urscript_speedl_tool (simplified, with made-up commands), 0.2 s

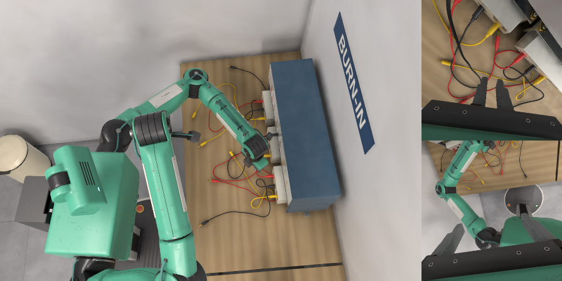R -195 961 404, -2 97 26, 6 26 -96, 110. L 67 1494 509, 0 100 0, 62 0 -78, 17. Base. Camera 1611, -7 92 39, 100 8 0

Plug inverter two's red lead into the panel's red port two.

right: speedl(in_tool([0.000, 0.000, 0.000, 0.00, 0.00, 0.00]), a=5)
right: rq_move(0)
left: speedl(in_tool([-0.037, 0.018, 0.190, 0.00, 0.00, 0.00]), a=5)
left: rq_move(215)
set_base([0.000, 0.000, 0.00])
